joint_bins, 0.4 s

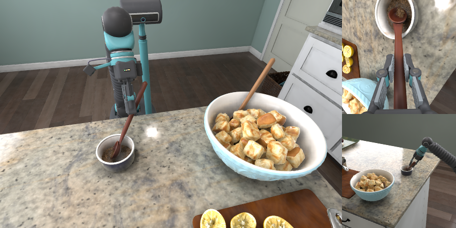R joints -7 12 46 -3 94 -96, 594 51 1045, 48 1 -87, -85 -21 -47, 16. Torso joints 149. Camera 1031 68 1401, -72 18 -67, 22 97 2

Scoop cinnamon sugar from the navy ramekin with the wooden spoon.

142 118 145 154 115 129 0 128
